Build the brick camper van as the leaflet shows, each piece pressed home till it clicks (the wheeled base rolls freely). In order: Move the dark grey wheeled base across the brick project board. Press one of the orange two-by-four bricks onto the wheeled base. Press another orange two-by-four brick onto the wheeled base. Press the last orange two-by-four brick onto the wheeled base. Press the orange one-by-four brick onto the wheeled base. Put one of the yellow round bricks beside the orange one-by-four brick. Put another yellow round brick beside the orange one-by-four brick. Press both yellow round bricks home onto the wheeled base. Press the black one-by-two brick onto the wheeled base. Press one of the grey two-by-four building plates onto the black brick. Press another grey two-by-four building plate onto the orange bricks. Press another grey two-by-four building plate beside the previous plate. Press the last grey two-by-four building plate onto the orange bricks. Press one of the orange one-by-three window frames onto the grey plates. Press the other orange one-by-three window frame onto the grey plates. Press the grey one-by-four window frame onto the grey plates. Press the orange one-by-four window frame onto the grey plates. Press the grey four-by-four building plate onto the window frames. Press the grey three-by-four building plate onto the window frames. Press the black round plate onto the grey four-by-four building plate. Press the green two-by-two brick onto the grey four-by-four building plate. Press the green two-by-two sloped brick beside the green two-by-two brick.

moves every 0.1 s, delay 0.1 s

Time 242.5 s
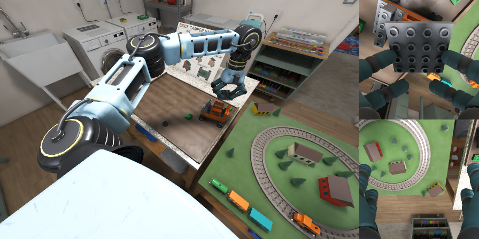C552 R612524297500600500424500565112t519434631i519566631m481566631r481434631e584504235 L551589347498599489599500488047t519531615i519468615m481480609r481520609e477539337 E540553

L497527485500525500500
L498521492
L499512496499506500500
hold
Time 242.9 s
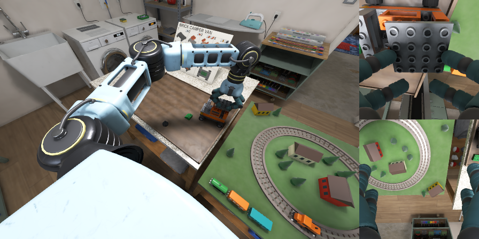C552 R612523297500600500424500565112t519434631i519566631m481566631r481434631e584505235 L551597342494599490590500456047t519531615i519468615m481480609r481520609e477542337 E540553

hold
hold
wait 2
L499500498501499500500
L499501498
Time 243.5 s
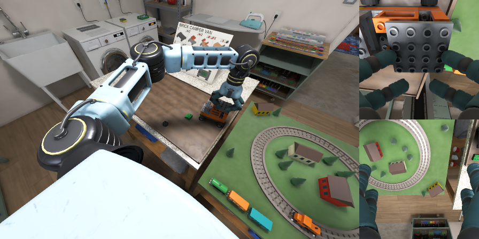C552 R612523297500600500424500565112t519434631i519566631m481566631r481434631e584505235 L551599342494599489589500454047t519531615i519468615m481480609r481520609e478543337 E540553

hold
L499501499
L499501499
L499502499
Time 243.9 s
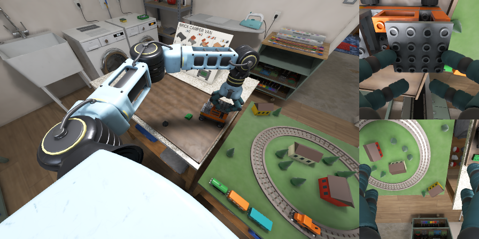C552 R612523297500600500424500565112t519434631i519566631m481566631r481434631e584505235 L551599341494599490589500455047t519531615i519468615m481480609r481520609e478543337 E540553

L499503499
L500507500
L500511501
L500516502
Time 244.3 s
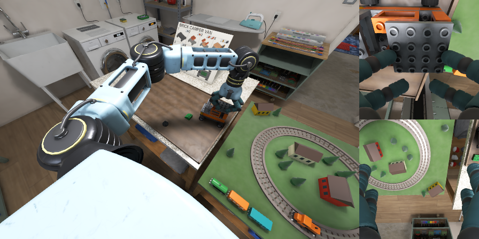C552 R612523297500600500424500565112t519434631i519566631m481566631r481434631e584505236 L551600342495599490589500455047t519531615i519468615m481480609r481520609e478543338 E540553

L500521503
L500522503
L500521503
L499513502
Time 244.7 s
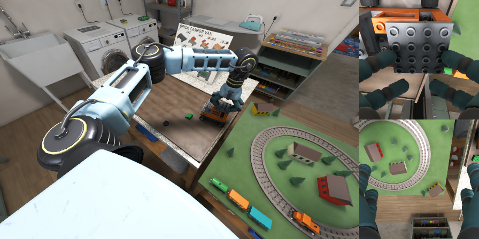C552 R613523298500600500424500565112t519434631i519566631m481566631r481434631e585505238 L552601344496600492589500455047t519531615i519468615m481480609r481520609e479544340 E540553

L498506501
L498504501
L498504501
hold
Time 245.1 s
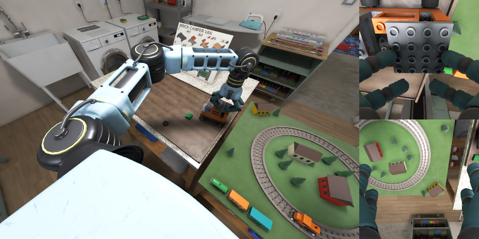C552 R613524297500600500424500565112t519434631i519566631m481566631r481434631e584505237 L551600342495600492589501455047t519531615i519468615m481480609r481520609e478543338 E540553

hold
hold
hold
hold
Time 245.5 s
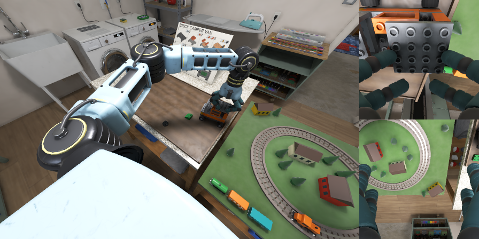C552 R612523297500600500424500565112t519434631i519566631m481566631r481434631e584505236 L551600342495599491589501455047t519531615i519468615m481480609r481520609e478543338 E540553

L499508500
L499511500
L500517501
L500522502
L500523502
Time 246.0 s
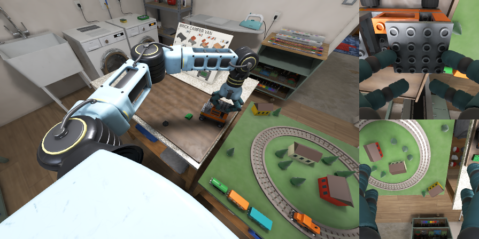C552 R612523297500600500424500565112t519434631i519566631m481566631r481434631e585505237 L551600343495600492589501455047t519531615i519468615m481480609r481520609e479544338 E540553

L499522503
L498514502
L501503504499500500500
hold
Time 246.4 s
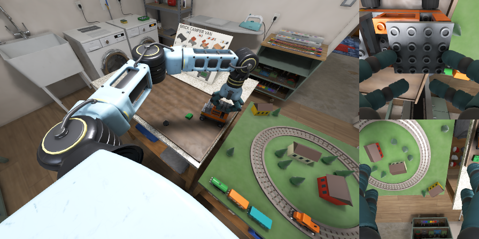C552 R613523298500600500424500565112t519434631i519566631m481566631r481434631e585505238 L552601344496600493589501455047t519532615i519469615m481480609r481520609e479544339 E540553

hold
L500504502499500500500
hold
hold
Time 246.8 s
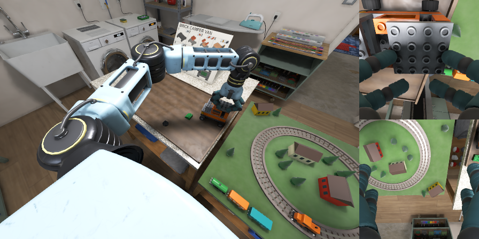C552 R613524297500600500424500565112t519434631i519566631m481566631r481434631e584505237 L552600343496600493589501455047t519531615i519469615m481480609r481520609e479543338 E540553

L498504501497500501500
L497503500495500502500
L497502500
L497502500496500501500
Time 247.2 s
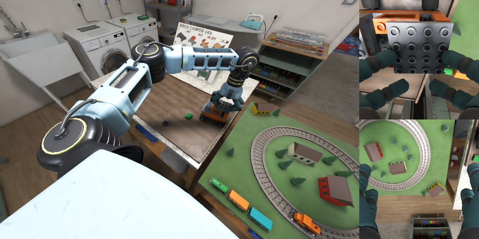C552 R612523297500600500424500565112t519434631i519566631m481566631r481434631e584505236 L552600343495600492589501455047t519531615i519469615m481480609r481520609e479543338 E540553

hold
hold
hold
hold
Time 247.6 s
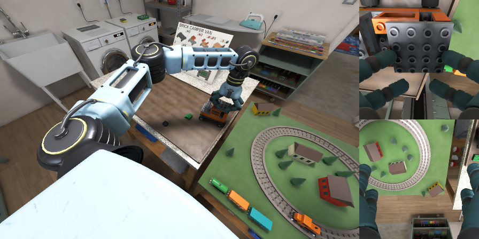C552 R612523297500600500424500565112t519434631i519566631m481566631r481434631e584505236 L551600342494599489589500454047t519531615i519468615m481480609r481520609e478544337 E540553

hold
L499500499
L499499498501500501500
hold
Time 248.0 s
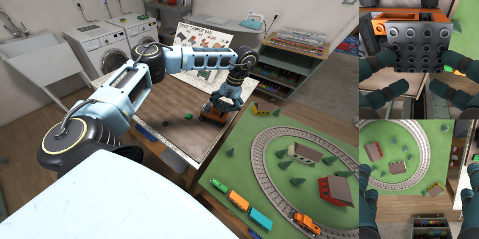C552 R612523297500600500424500565112t519434631i519566631m481566631r481434631e584505236 L551600342494599489589500454047t519531615i519468615m481480609r481520609e478544337 E540553

L499500498
L499500498500500500500
L499501498
L499502499
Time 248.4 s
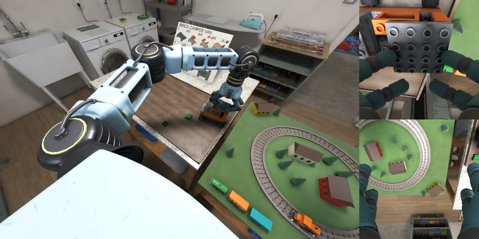C552 R612523297500600500424500565112t519434631i519566631m481566631r481434631e584505235 L551600342493599489589501454047t519531615i519468616m481480609r481520609e478543337 E540553

L500504499
L500508500
L500512500
L500517502
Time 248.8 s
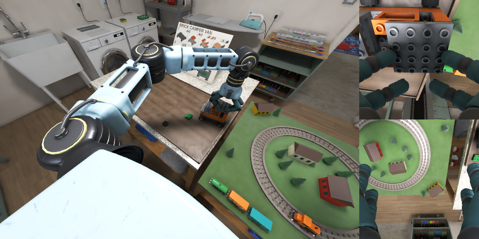C552 R612523297500600500424500565112t519434631i519566631m481566631r481434631e584505236 L551600342494599490589501454047t519531615i519468615m481480609r481520609e478544337 E540553

L500521502
L500520503
L500518503
L499511502
